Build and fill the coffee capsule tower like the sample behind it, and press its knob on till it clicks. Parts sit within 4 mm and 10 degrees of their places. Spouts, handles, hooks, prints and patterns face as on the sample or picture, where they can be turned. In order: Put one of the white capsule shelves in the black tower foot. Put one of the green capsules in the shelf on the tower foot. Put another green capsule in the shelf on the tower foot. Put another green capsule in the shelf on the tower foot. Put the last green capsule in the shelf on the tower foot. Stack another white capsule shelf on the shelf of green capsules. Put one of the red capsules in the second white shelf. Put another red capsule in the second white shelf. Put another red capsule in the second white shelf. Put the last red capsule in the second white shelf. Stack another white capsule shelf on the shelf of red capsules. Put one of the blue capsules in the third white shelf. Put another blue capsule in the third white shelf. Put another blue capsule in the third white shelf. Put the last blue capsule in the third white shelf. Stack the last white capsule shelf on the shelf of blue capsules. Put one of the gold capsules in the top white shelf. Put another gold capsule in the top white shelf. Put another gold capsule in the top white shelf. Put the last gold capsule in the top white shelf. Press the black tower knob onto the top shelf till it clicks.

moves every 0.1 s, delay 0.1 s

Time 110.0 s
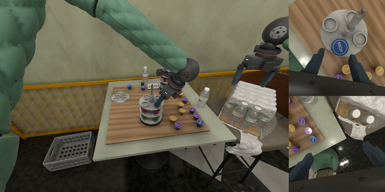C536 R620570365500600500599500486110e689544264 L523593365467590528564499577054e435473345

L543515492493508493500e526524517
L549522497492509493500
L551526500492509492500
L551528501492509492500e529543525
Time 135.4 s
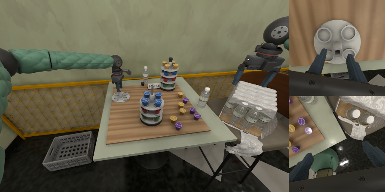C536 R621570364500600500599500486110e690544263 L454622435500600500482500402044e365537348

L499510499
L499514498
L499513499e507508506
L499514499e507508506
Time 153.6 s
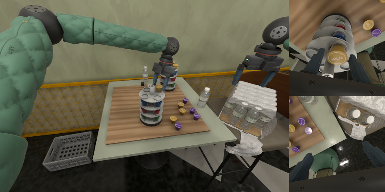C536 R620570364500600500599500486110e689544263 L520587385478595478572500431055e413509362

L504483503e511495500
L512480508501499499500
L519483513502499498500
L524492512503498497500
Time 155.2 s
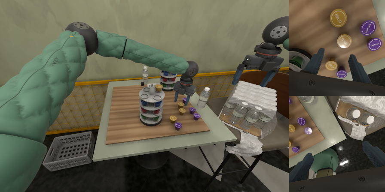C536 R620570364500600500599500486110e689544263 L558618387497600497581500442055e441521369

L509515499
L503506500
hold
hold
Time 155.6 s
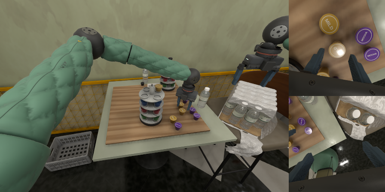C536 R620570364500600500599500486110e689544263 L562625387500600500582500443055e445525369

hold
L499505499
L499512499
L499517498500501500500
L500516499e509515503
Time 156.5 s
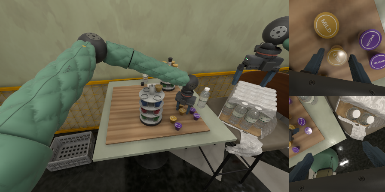C536 R620570364500600500599500486110e689544263 L562634387500600500582500442055e446530370

L499498499500500499484
hold
L499499499500500500500
hold
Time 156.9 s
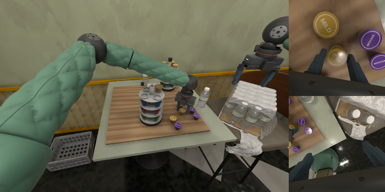C536 R620570364500600500599500486110e689544263 L562634387500600500582500442042e446530370

L499497499
L498489499500501500496
L497478499500502500500
L494470497500508500500e495491498
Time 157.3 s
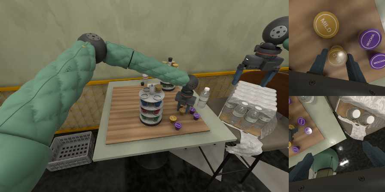C536 R620570364500600500599500486110e689544263 L562633387500600500581500442041e446530370

L491469496500515500500e493490498
L489471495500518500500
L488475493500519500500
L488478491500519500500
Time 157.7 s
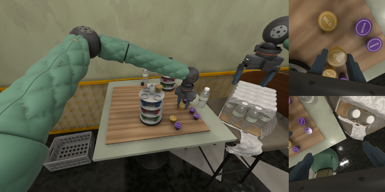C536 R620570364500600500599500486110e689544263 L559621386500600500570500429041e441524369

L487478491500520500500
L485479490500520500500e488495498
L484480489500519500500
L484481489500519500500
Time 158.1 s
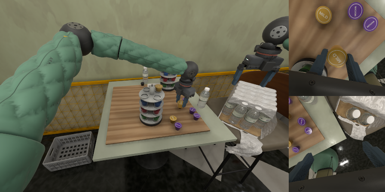C536 R620570364500600500599500486110e689544263 L555613382500600500548500412041e434520368

L485481488500519500500
L484481488500520500500
L484482488500520500500e487498498
L484482489500519500500e488497498
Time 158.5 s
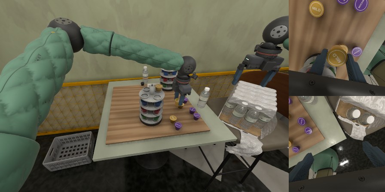C536 R620569364500600500599500486110e689544263 L549605378500600500522500402041e426518367

L484481488500519500500e488498498
L484481488500519500500e487499498
L483482488500519500500
L484482488499519501500
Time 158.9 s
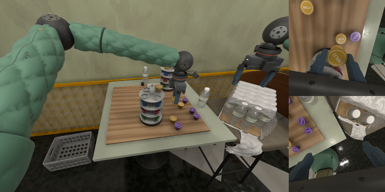C536 R620570364500600500599500486110e689544263 L542599374500600501494501400041e419515365

L484481488499519501500
L484482488500519500500
L483481488500520500500e486499496
L483481488500520500500e487498496
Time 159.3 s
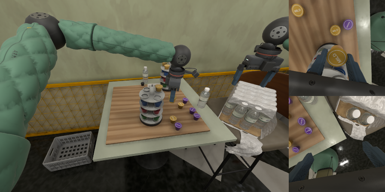C536 R620570364500600500599500486110e689544263 L536592369500600500468500405041e412514363

L484482489500519500500e488498496
L483482489500519500500
L482482490500519500500
L480483494500519500500
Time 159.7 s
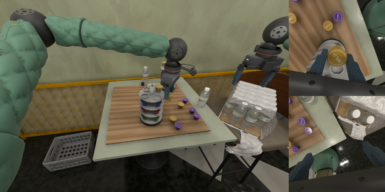C536 R620570364500600500599500486110e689544263 L530585365500600500443500418041e405511360

L479486498500519500500
L480492506500519500500
L483499513500517500500e488511500
L486505515500512500500e492511501
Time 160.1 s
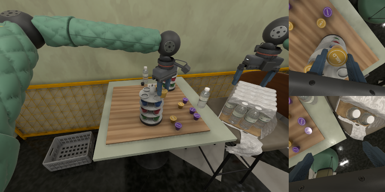C536 R620570365500600500599500486110e689544263 L522579364500600500423500437041e396513358

L490507512500507500500
L494505506500503500500
L497501502
hold
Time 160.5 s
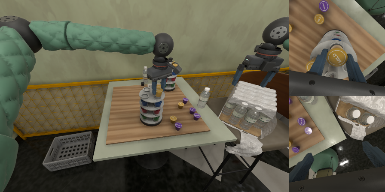C536 R620570364500600500599500486110e690544263 L518582369500600500415500447041e393516358

hold
L499502500
L499507500
L499509500
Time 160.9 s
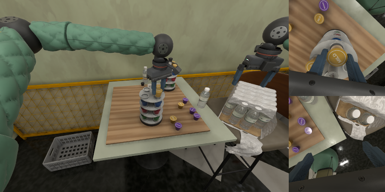C536 R620570364500600500599500486110e689544263 L518583370500600500415500447041e393517358

L499509500
L499506500
L499503499500501500513
L499500499
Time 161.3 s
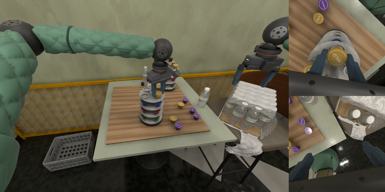C536 R620570364500600500599500486110e689544263 L518587370500600500415500447041e393519359

hold
hold
L499497499
L500491497
L502483493501499500500
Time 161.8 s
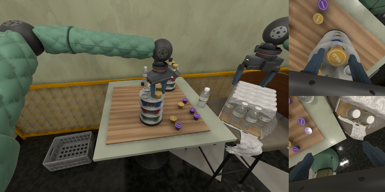C536 R620570364500600500599500486110e689544263 L518587370500600500415500447054e393519359

L508480486503497502500e514483500
L513483481505496503500
L516491481506495504500
L516502486506494504500
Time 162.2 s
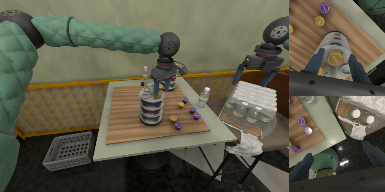C536 R621570364500600500599500486110e690544263 L523580364497600505417500444054e397512358

L515516495507493505500
L516528502509492507500
L516536507510491508500e549500511
L516540510510490509500e553503511
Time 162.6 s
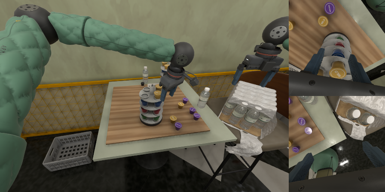C536 R620570365500600500599500486110e689544263 L529588363487598514424500435054e410509361

L516541511511489510500e556507511
L516542511511489510500e558513511
L516542510510490510500e559515509
L515542510509490511500e561519507
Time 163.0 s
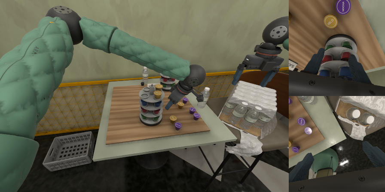C536 R620570364500600500599500486110e689544263 L536606368471592525435500424054e431510365

L514537507508490510500e556520505
L512532503507492508500e548520503
L508524501505495505500
L505516500503497503500
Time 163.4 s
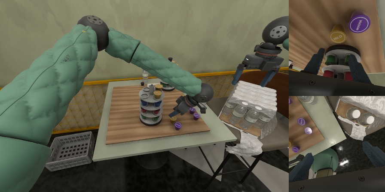C536 R620570364500600500599500486110e689544263 L542622371455584530445500417054e453516366

L502507499
hold
hold
hold
hold
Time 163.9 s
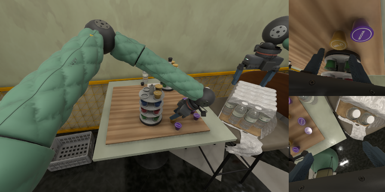C536 R620570364500600500599500486110e689544264 L543625371453583530446500416054e458519367

L498505500
L498512500
L498517500
L499516500
